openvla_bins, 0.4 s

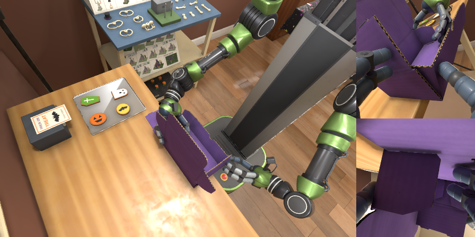R -17 76 733, 12 99 2, 86 -11 50, 81, tips 0 -50 146, 12 50 145, -12 45 147. L 178 155 673, -91 -39 13, 24 -26 93, 55, tips 0 36 145, 12 -37 146, -12 -35 146. Base. Camera 1486, 11 -50 -86

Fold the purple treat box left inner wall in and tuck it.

128 128 128 128 128 128 155 128 128 128 128 128 128 128 128 128 125 128 125 121 113 122 81 128 122 127 128 134 127 128 134 128 128 128 128
